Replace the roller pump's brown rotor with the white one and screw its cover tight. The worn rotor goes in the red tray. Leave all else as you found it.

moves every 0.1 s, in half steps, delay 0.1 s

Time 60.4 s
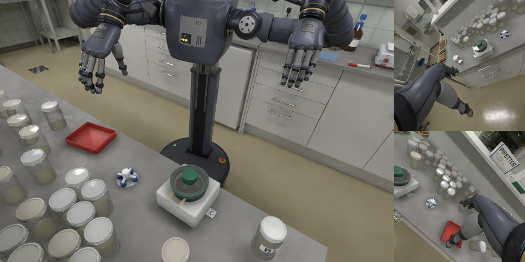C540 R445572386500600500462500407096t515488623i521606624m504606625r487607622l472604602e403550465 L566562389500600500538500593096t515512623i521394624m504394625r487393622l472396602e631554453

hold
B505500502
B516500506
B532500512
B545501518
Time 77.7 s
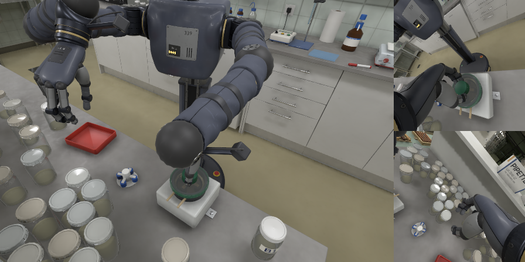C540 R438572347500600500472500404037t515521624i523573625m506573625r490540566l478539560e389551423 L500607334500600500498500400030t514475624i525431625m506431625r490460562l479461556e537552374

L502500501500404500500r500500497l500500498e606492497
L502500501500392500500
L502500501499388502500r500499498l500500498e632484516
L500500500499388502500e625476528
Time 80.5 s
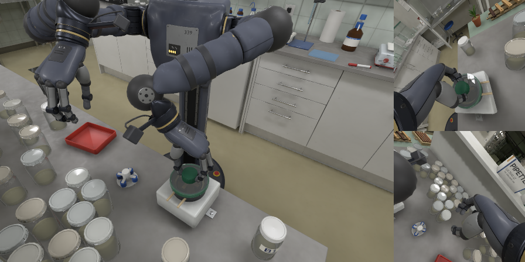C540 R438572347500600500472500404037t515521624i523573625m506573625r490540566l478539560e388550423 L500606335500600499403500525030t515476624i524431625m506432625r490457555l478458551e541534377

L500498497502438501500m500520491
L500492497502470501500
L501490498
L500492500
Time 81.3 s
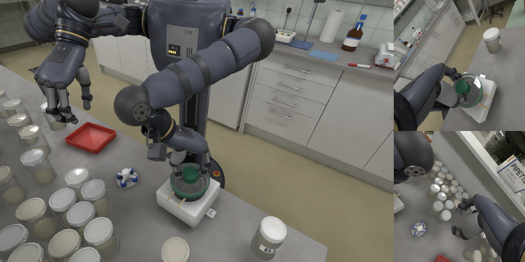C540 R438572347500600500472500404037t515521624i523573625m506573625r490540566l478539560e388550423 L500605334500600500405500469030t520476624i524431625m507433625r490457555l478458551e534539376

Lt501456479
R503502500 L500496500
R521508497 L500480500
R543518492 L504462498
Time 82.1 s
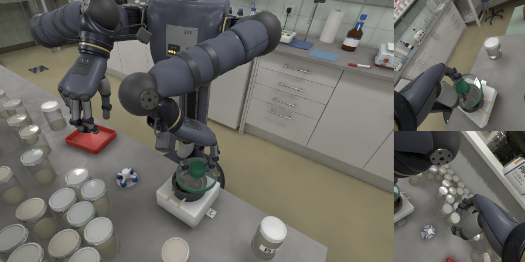C540 R449576345500600500472500404037t515521624i523573625m506573625r490540566l478539560e397552416 L504597332500600500405500469030t518476624i524431625m507432625r490457555l478458551e539535377

R616548477e594516459 L602496447
R613546477e596516466 L599498450
R613548477e597498474 L588498456e525498498
R612552478e596478481 L576502462e525516498
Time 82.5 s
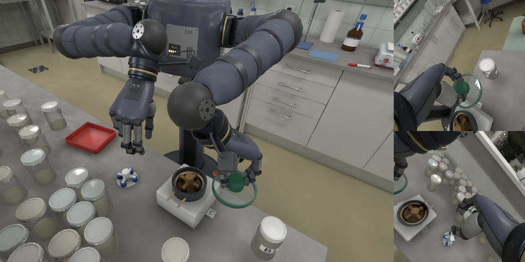C540 R476587339500600501472500404037t515521624i523573625m506573625r490540566l478539560e417555408 L527595320499600500405499469030t514476624i524431625m507431625r490457555l478458551e549534376

R598548480e590486489 L561498467t506457480
R579550483 L550498474
R550558490 L535498483
R521556497 L522498489
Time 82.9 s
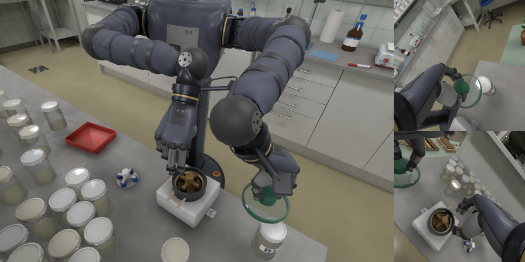C540 R497599335500600501472500404037t515521624i523573625m506573625r490540566l478539560e437554405 L541596313499600500405499469030t514476624i524431625m507431625r490457555l478458551e553537376

R504544501 L508500496
R499530502
R500514500
hold
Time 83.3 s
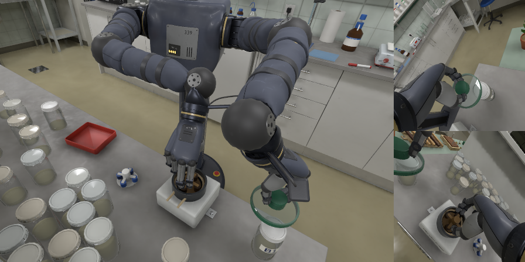C540 R500608334500600500472500404037t515521624i523573625m506573625r490540566l478539560e440559405 L544596312500600500405500469030t514476624i524431625m507431625r490457555l478458551e554537376

hold
hold
Lt507457480m498522491
hold
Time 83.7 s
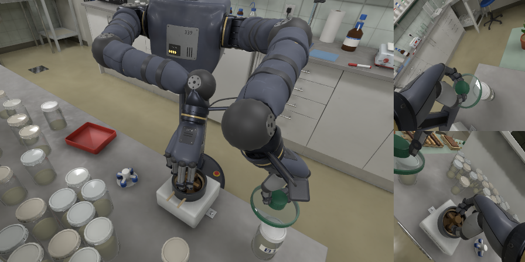C540 R500609334500600500472500404037t515521624i523573625m506573625r490540566l478539560e440559405 L545596312500600500405500469030t514476624i524431625m507431625r490457555l478458551e554537376

hold
Rt500503500i500497500m500497500
R499500502t500504500i500496500m500496500
Ri500496500m500496500
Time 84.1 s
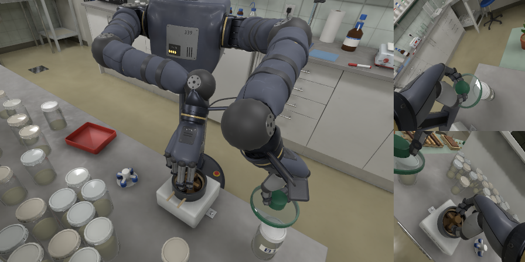C540 R500609334500600500472500404037t515521624i523573625m506573625r490540566l478539560e440559405 L544596312500600500405500469030t516476624i524431625m506432625r490457555l478458551e554537376

Rt500503500i500496500m500496500
Rt500503500i500496500m500496500
Rt500503500i500496500m500496500
Rt500503500i500496500m500496500
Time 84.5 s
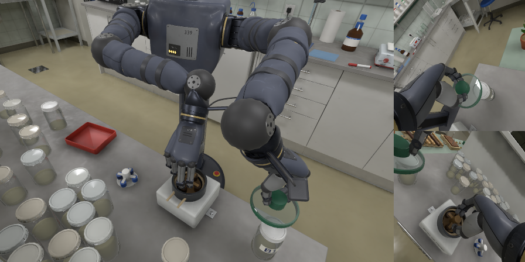C540 R500609334500600500472500404027t515526624i523567625m506568625r490540566l478539560e440559405 L544596312500600500405500469030t517476624i524431625m506432625r490457555l478458551e554537376

Rt500503500i500496500m500496500
Rt500503500i500496500m500496500
Rt500503500i500496500m500496500
Rt499504500i500496500m500496500
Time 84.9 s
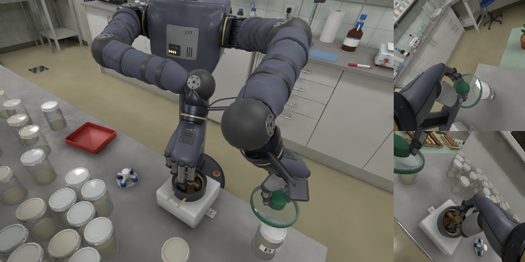C540 R500609334500600500472500404019t516529624i523562625m506563625r490540566l478539560e440559405 L544596312500600500405500469030t517476624i524431625m506432625r490457555l478458551e554537376

Rt499499500i500499500m500498500
Rt500508498i500497499m500497499r500500499l501501499
Rt502517495i499494498m499494497r500500497l501500497
R499496502t503524492i498490496m499491495
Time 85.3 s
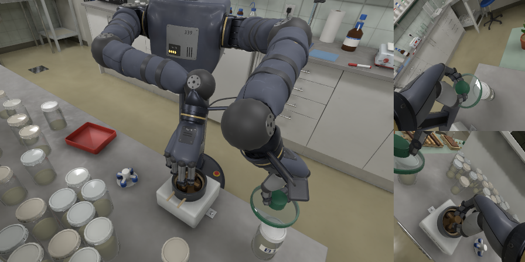C540 R500609334500600500472500404017t515529624i524560625m506561625r490540566l479539560e440559405 L544596312500600500405500469030t517476624i524431625m506432625r490457555l478458551e554537376

R499478502t503521492m499490495r500500497l501500497
R497454503t502521493i498488496m500489495r500500497l501500497 L500498500t504457480m499521491
R483438512r500500497
R463432526r500500497l500500498
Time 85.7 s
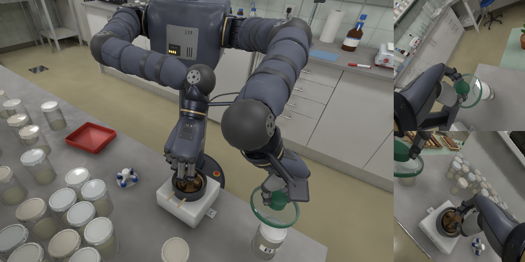C540 R500605335500600500472500404013t516532624i523560625m506560625r490540562l479539556e440557405 L544596312500600500405500469030t516476624i524431625m506432625r490457555l478458551e554537376

R433450546i498489496r500500497l500500498
R410472561e391494516
R400488567r500501498l500501498
R397498570
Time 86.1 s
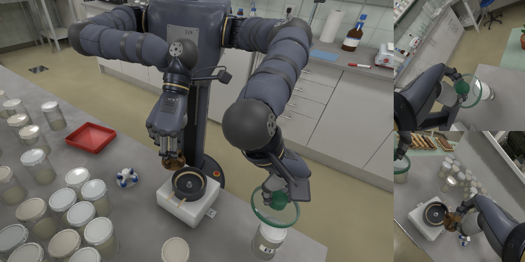C540 R487594343500600499472499404013t516532624i523559625m506560625r491539559l479539553e423552407 L545595312500600500405500469030t516476624i524431625m506432625r490457555l478458551e554537376

R397500570
R400500570r499501499l500501499
R400500570
R397502570
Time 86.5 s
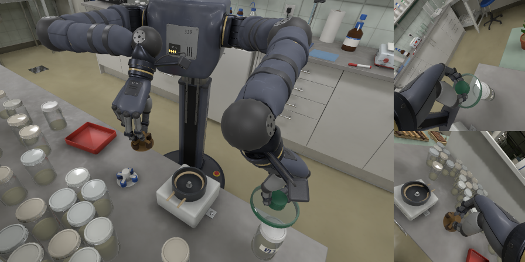C540 R466593358500600499472499404013t516532624i523560625m506560625r490540558l479540552e399552416 L544596312500600500405500469030t516476624i524431625m506432625r490457555l478458551e554537376

R397502570r500501499l500501499 Lt503457480
R399502572
R400500570
R401502569r500502499
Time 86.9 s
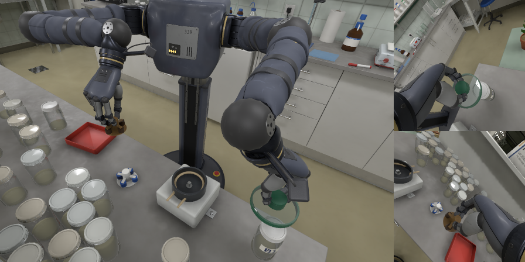C540 R444594373500600499472499404013t516532624i523559625m506560625r490541557l478542551e378553432 L544595312500600500405500469030t515476624i524431625m506432625r490457555l478458551e554537376

R401508569
R404520566
R421538554
R443554541
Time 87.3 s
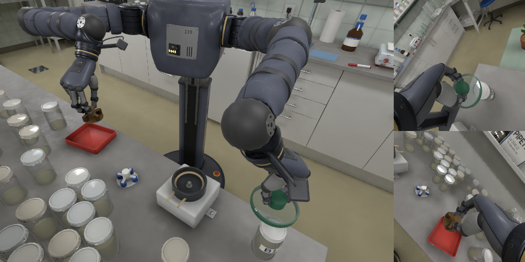C540 R422596387500600500472500404013t516532624i523560625m506560625r490543556l478542551e362555457 L544595312500600500405500469030t515476624i524431625m506431625r490457555l478458551e554537376

R464560525
R483556512
R493542505
R497528503
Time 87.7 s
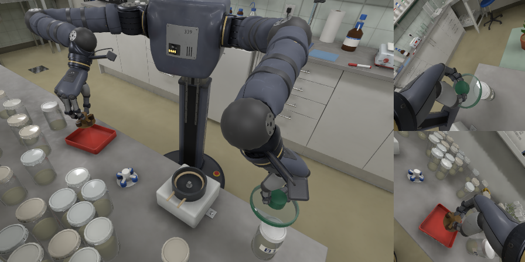C540 R414607393500600500472500404013t516532624i523559625m506560625r490543556l478542551e359560470 L544595312500600500405500469030t515476624i524431625m506431625r490457555l478458551e554537376

R500514500
hold
R500500500
L500500500
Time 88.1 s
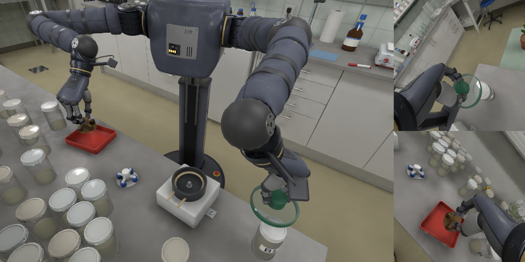C540 R413611393500600500472500404013t516532624i523559625m506560625r490543556l478542551e359562470 L544595312500600500405500469030t515476624i524431625m506431625r490457555l478458551e554537376

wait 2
R500520500
R500542500
R502552501
R500546500
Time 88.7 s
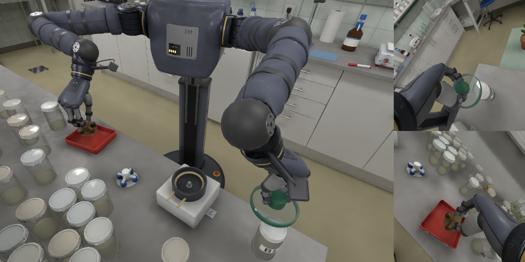C540 R413614393500600500472500404013t516532624i523559625m506560625r490543556l478542551e359563470 L544595312500600500405500469030t515476624i524431625m506431625r490457555l478458551e554537376

R500534500
R502522501
R502510501
R500504500
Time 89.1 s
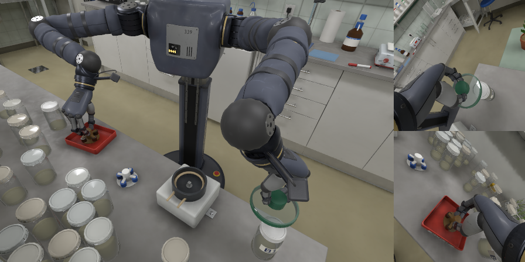C540 R413624393500600500472500404013t516532624i523559625m506560625r490543556l478542551e359566470 L544595312500600500405500469030t515476624i524431625m506431625r490457555l478458551e554537376

hold
hold
Rt501516495i499492497m499492497
R500498500500498500500t500506498i500497499m500497499
Rt500499500i500501500m500501500
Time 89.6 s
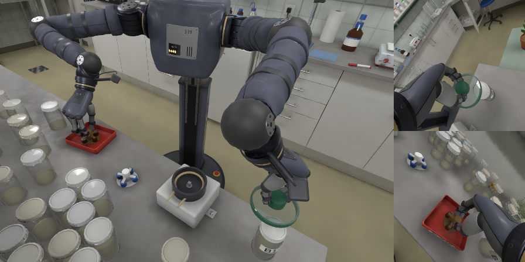C540 R413624393500600500472500404013t515531624i524559625m506560625r490543556l478542551e359567470 L544595312500600500405500469030t515476624i524431625m506431625r490457555l478458551e554537376

R500498500500498500500t500498500i500502500m500502500
Rt500497500i499503500m500503500
R499496502500498500500t500496500i499504500m500504500
R499478502t500491500i500510500m500510500r500498504l500499504 Lt506457480
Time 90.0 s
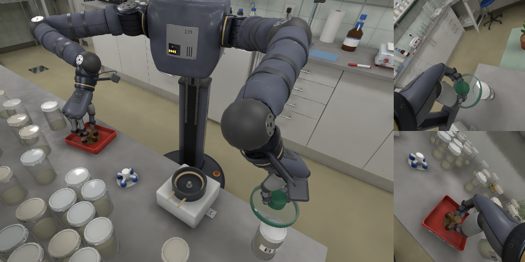C540 R413624393500600500473500404019t515528624i523562625m506563625r490543556l478542551e359566471 L544595312500600500405500469030t515476624i524431625m506431625r490457555l478458551e554537376

R500454500500498500500t500494500l500499503
R505430497500494500500t500496500r500498507l501498506
R510414491500488500500i500503500r500500504l500499503
R529410472500482500500r500500504l500500503
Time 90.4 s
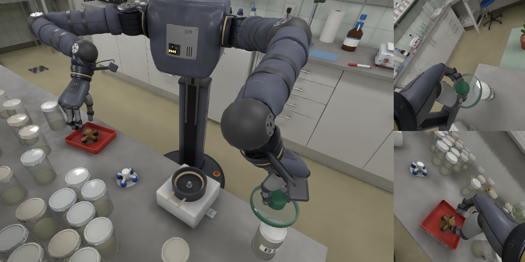C540 R414613393500600500477500403035t515522624i524571625m506572625r490541561l478540556e359563471 L544595312500600500405500469030t515476624i524431625m506432625r490457555l478458551e554537376

R548418452500478500500r500500502l500500502
R566446430500476500500r500500502e527476408
R576472418500476500500r500500502
R583490413500474500500l501500501
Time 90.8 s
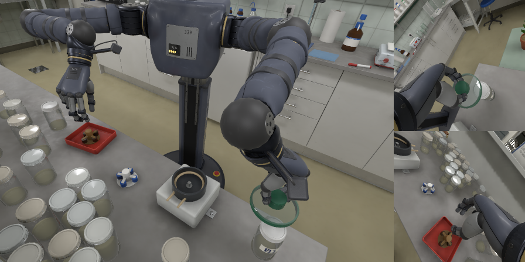C540 R425598381500600500493500400036t515521624i523572625m506572625r490541564l478540558e362557459 L544596312500600500405500469030t516476624i524431625m506432625r490457555l478458551e554537376

R584496414500474500500r500499501
R582504417500476500500
R579508418498478499500l500499501
R570520425498480499500
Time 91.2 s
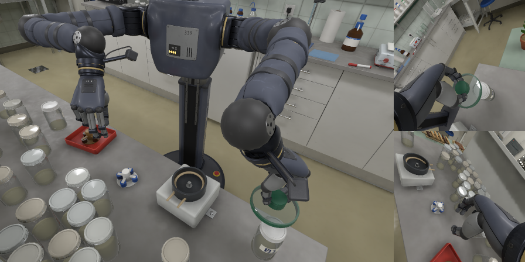C540 R443598363500600501512501401036t515521624i523572625m506572625r490540566l479540559e373557437 L544595312500600500405500469030t516476624i524431625m506432625r490457555l478458551e554538376

R558534439498482499500
R539544460497486500500
R522548477497490500500
R509540489
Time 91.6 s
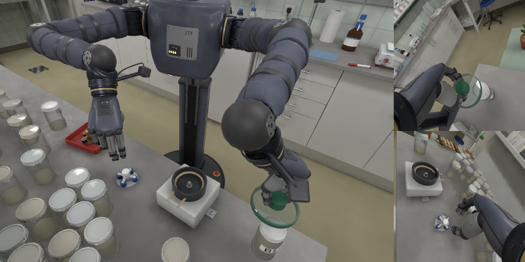C540 R454605351499600500524501403036t515521624i523572625m506572625r490540566l479539560e384560426 L545596311500600500405500469030t516476624i524431625m506432625r490457555l478458551e554538376

R503530497498498499500
hold
R499504502
R500500500500500500500
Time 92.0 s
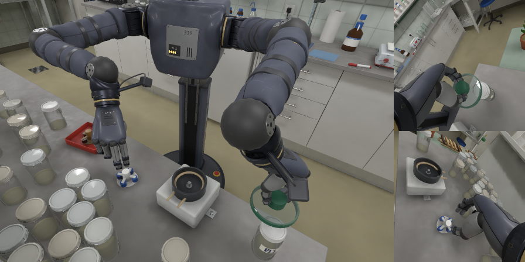C540 R455610350500600500526500403036t515521624i523572625m506572625r490540566l479539560e386564425 L544595312500600500405500469030t516476624i524431625m506432625r490457555l478458551e554538376

hold
hold
R499500502
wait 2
R499522502
R497546503
R497558503
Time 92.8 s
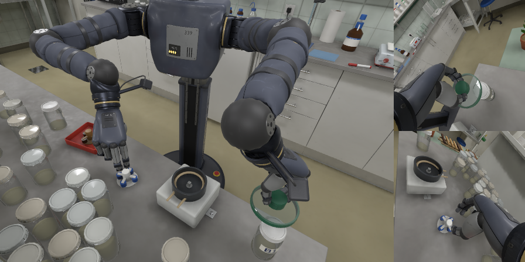C540 R455613351500600500526500403036t515521624i523572625m506572625r490540566l479539560e385564425 L544595312500600500405500469030t516476624i524431625m506432625r490457555l478458551e554538376

R499556502
R500544500
R502530501
R502514501
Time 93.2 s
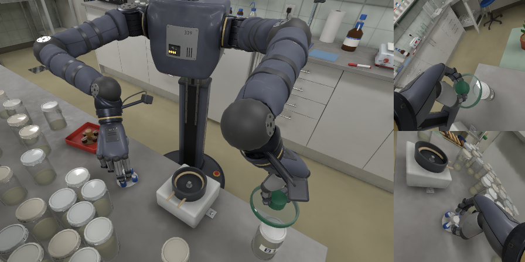C540 R454623351500600500526500403036t515521624i523572625m506572625r490540566l479539560e386570426 L544596312500600500405500469030t516476624i524431625m506432625r490457555l478458551e554538376

hold
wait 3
R500500500t500505500i500495500m500495500
hold
Ri500495500
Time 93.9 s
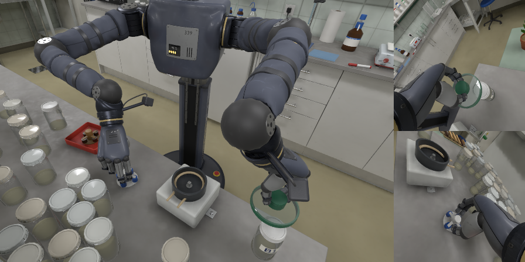C540 R455625351500600500526500403032t515523624i523570625m506570625r490540566l479539560e386571426 L544595312500600500405500469030t516476624i524431625m506432625r490457555l478458551e554538376

R500500500t500504500i500495500m500495500
Ri500495500m500495500
Rt500504500i500495500m500495500
Rt500504500i500495500m500495500
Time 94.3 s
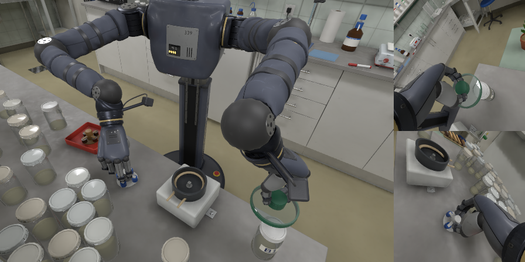C540 R455625351500600500526500403021t515528624i523564625m506564625r490540566l479539560e386571426 L544595312500600500405500469030t516476624i524431625m506432625r490457555l478458551e554538376

Rt500504500i500495500m500495500
Rt500499500i500495500m500495500
Rt500505499i500498499m500498499
Rt501514496i499495498m500496497r500500498l500501498
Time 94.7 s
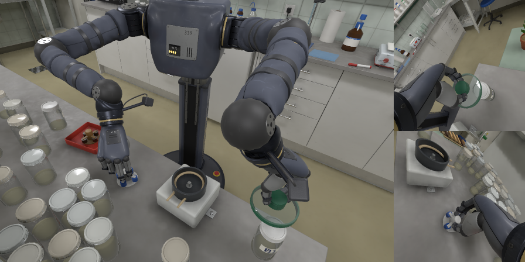C540 R455625351500600500526500403016t515528625i524559626m506560626r490540566l479539560e386571426 L544595312500600500405500469030t516476624i524431625m506432625r490457555l478458551e554538376

Rt502524492i498492497m500493496r500500497l501500497
R500486500i498490496m500491495l501501497
R500464500t502522492i498489496m499489495r500500497l501501497
R500436500500504500500i498488496r500500497
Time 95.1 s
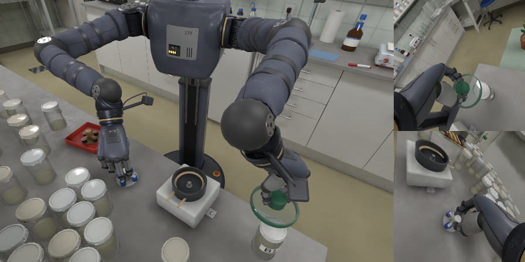C540 R455623351500600500526500403013t515532624i524560625m506560625r490540563l479539557e386571426 L544596312500600500405500469030t516476624i524431625m506432625r490457555l478458551e554538376

R503412500500508500500l500500498
R515396494500514500500r500500497l500500498
R536392488500518500500
R565408478500520500500m500490496r500501497l500501498
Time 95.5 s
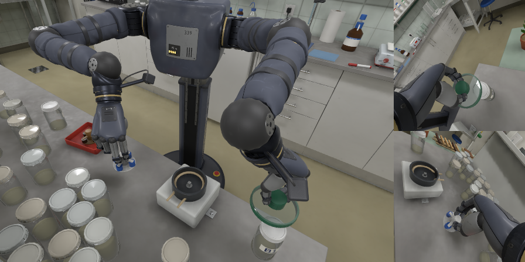C540 R456607350500600500520500402013t515532624i523560625m505560625r490540560l479540554e387562424 L544595312500600500405500469030t516476624i524431625m506432625r490457555l478458551e554538376

R593438466502522501500
R611468460502522501500
R618488458500522500500r499501498l500501498
R613502458498520499500
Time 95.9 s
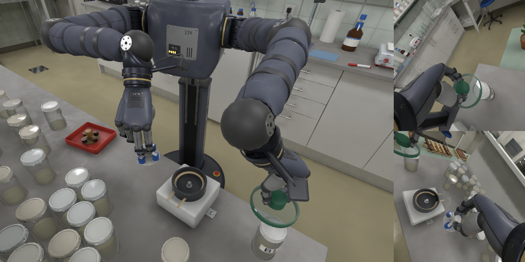C540 R477593343500600501502501400013t515532624i523560626m505560625r490541558l479541552e405553412 L544596312500600500405500469030t516476624i524431625m506432625r490457555l478458551e554538376

R602508462497518500500
R581520471499514502500r500502499
R558532481499510502500
R533536488498508499500
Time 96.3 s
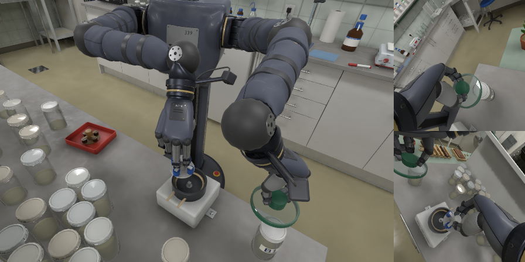C540 R497595336500600501490501401013t515532624i523560626m505560625r490542556l478542551e430552406 L545596312500600500405500469030t516476624i524431625m506432625r490457555l478458551e554538376

R512532495
R501522498498502499500
hold
R499500502
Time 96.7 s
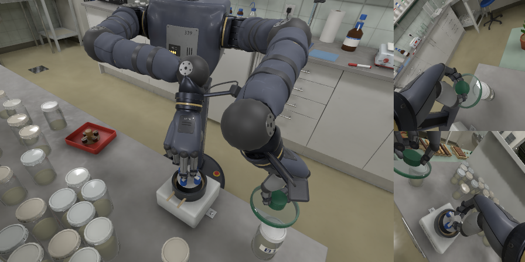C540 R500601334500600500487500401013t515532624i523560626m505560625r490543556l478542551e436555405 L544596312500600500405500469030t516476624i524431625m506432625r490457555l478458551e554538376

hold
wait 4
R500500500
R502504501
R502506501500498500500 Lt504457481i496526491m499522490
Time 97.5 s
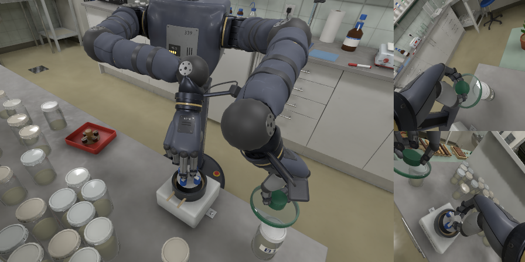C540 R500601334500600500487500401013t515532624i523560626m505560625r490543556l478542551e436555405 L544596312500600500405500469030t516476624i524431625m506432625r490457555l478458551e554538376

R502506501
R500506500500498500500
R500508500
R499510502
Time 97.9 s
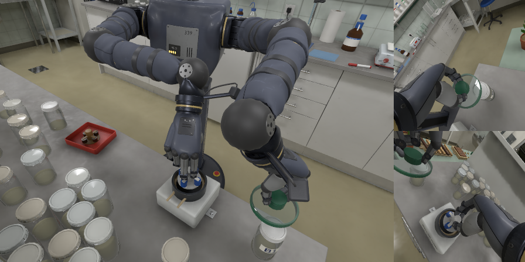C540 R500603334500600500488500401013t515532624i523560626m505560625r490543556l478542551e436556405 L544596312500600500405500469030t515476624i522430625m505432625r490457555l478458551e554538376

R499510502
R500510500
R500510500
R502510501
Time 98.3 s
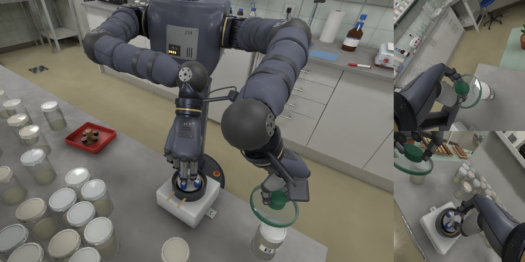C540 R500605334500600500488500401013t515532624i523560626m505560625r490543556l478542551e435557405 L544596312500600500405500469030t515476624i522431625m505432625r490457555l478458551e554538376

R499510502
R499510502
R500510500
R500510500t501521492i498488495
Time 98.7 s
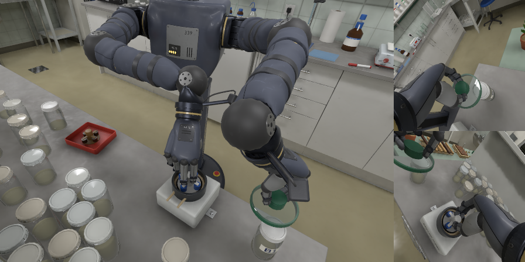C540 R500607334500600500488500401013t515532624i523560626m505560625r490543556l478542551e435558405 L544596312500600500405500469030t515476624i522431625m505432625r490457555l478458551e554538376

R500510500 Lt503457481i499525491
R499510502
R499512502
R500514500
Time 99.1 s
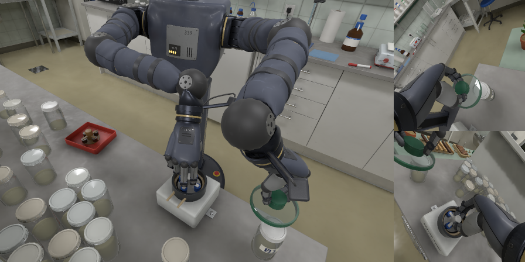C540 R500609334500600500488500401013t515532624i523559625m505560625r490543556l478542551e436559405 L544595312500600500405500469030t515476624i524431625m505432625r490457555l478458551e554538376

R498500499500500500500
hold
hold
hold
